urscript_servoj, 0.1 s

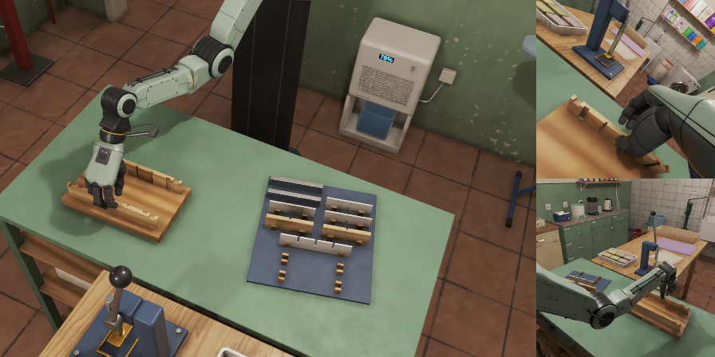R joints 39 37 67 14 -69 -22, 682 -407 100, 1 0 -100, 95 -31 1, 22, tips 19 35 149, 30 76 150, 8 77 150, -13 49 80. Torso joints 730. Base. Camera 1602 -65 1333, -64 4 -77, -2 100 7
servoj([0.6827, 0.6409, 1.1773, 0.2412, -1.2051, -0.3777])
rq_move(205)
set_thumb([0.019, 0.035, 0.149])
set_index([0.030, 0.076, 0.150])
set_middle([0.008, 0.077, 0.150])
set_ring([-0.013, 0.049, 0.080])
set_torso([0.730])
set_base([0.000, 0.000, 0.0000])

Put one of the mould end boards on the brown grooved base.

servoj([0.6314, 0.5961, 1.3294, 0.1980, -1.2995, -0.3215])
set_middle([0.008, 0.078, 0.150])
set_base([0.000, 0.000, 0.0001])
